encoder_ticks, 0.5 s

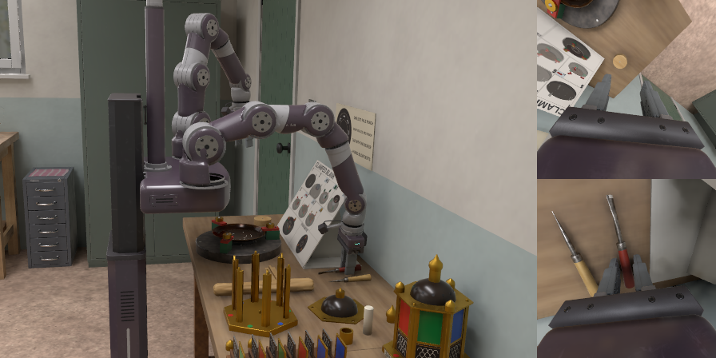R joints -2 66 11 81 -156 -23 158, 507 -140 838, 1 16 -99, -2 99 16, 26. L joints 42 0 5 133 2 36 -15, 269 372 1144, 8 5 -100, -48 88 0, 52. Torso joints 808. Base. Camera -97 -1682 1470, 22 95 -22, 98 -21 3
2030,2803,2172,2964,278,1786,3842,26,2529,2049,2101,3565,2070,2461,1876,52,808,0,0,2048

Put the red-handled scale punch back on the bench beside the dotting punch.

2032,2785,2172,2978,273,1782,3846,24,2529,2049,2101,3565,2070,2461,1876,52,808,0,0,2048
